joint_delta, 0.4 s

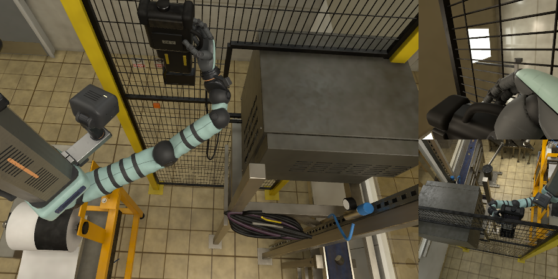R joints 28 94 39 -60 41 168, 574 -82 2064, -47 52 71, 87 40 28, 55, tips 17 14 125, 24 86 126, 5 82 124, -14 78 122, -35 80 109. Torso joints 603. Base. Camera 89 -533 2694, 36 25 -90, 64 -76 4

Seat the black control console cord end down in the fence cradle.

R483497496506523510485t507548482i498474496m500488498r500496499l498499500 B500500500
